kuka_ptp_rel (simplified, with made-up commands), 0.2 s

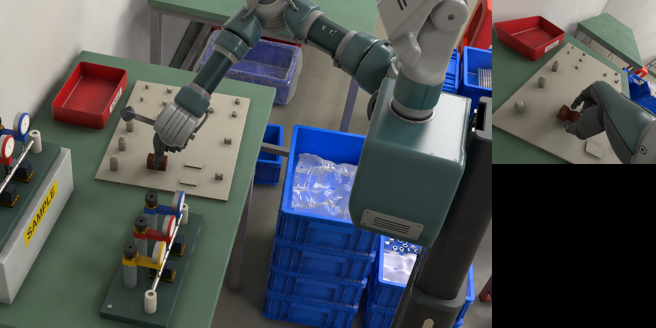R joints 98 25 -127 98 -114 85 -18, 559 -151 41, 19 4 -98, 18 -98 0, 15, tips 15 25 124, 15 67 126, 7 43 74, -10 41 65, -22 39 59. Torso joints 719. Base. Camera 99 1043 1183, 16 -73 -67, -95 -29 10

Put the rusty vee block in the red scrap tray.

PTP_REL {A1 -1.15, A2 -0.46, A3 -0.31, A4 -1.16, A5 -0.67, A6 -0.73, A7 0.16}
GRIP(7.4)
SET_thumb({thumb_x 0.1, thumb_y 4.1, thumb_z 0.0})
SET_index({index_x 0.1, index_y -5.0, index_z 0.1})
